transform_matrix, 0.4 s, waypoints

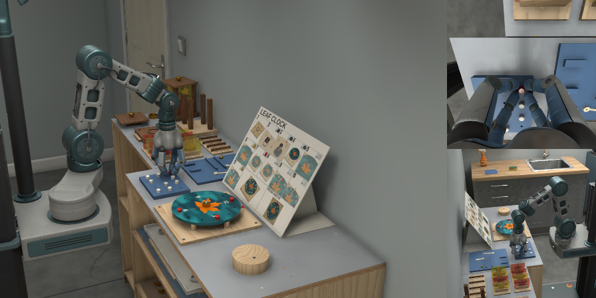R 428 182 22, 0 0 -100, 72 -69 0, 20, tips 0 -19 158, 20 0 157, 0 20 157, -20 0 158. Base. Camera -140 -1639 871, 37 85 -38, 92 -39 0
matrix: 0.694 0.720 -0.003 0.428 0.720 -0.694 0.001 0.182 -0.002 -0.003 -1.000 0.022; gripper: 0.020; thumb: 0.000 -0.019 0.158; index: 0.020 0.000 0.157; middle: 0.000 0.020 0.157; ring: -0.020 0.000 0.158
base: 0.000 0.000 0.000

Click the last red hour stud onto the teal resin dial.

matrix: 0.694 0.720 -0.001 0.429 0.720 -0.694 0.001 0.182 0.000 -0.001 -1.000 0.021; gripper: 0.008; thumb: 0.000 -0.012 0.158; index: 0.014 0.000 0.157; middle: 0.000 0.013 0.157; ring: -0.013 0.000 0.158
